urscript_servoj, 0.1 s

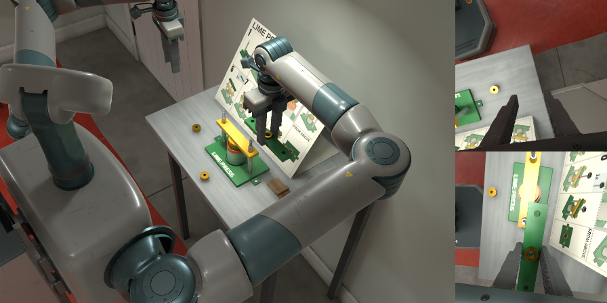R joints 97 12 -87 98 -83 94 3, 550 39 192, 0 -1 -100, 99 -11 0, 32. L joints 107 70 -100 108 97 -94 25, 534 453 188, 0 0 -100, 22 98 0, 47. Torso joints 661. Base. Camera -43 -534 1078, 41 51 -76, 77 -63 -1
servoj([1.6843, 0.2047, -1.5106, 1.7076, -1.4489, 1.6435, 0.0473]) # right
rq_move(192) # right
servoj([1.8646, 1.2153, -1.7415, 1.8786, 1.6931, -1.6384, 0.4353]) # left
rq_move(160) # left
set_torso([0.661])
set_base([0.000, 0.000, 0.0000])

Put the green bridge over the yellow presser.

servoj([1.6931, 0.0436, -1.5074, 1.5769, -1.4526, 1.6380, 0.0777]) # right
rq_move(255) # right
servoj([1.8651, 1.2156, -1.7411, 1.8799, 1.6937, -1.6384, 0.4363]) # left
set_base([0.000, 0.000, 0.0005])
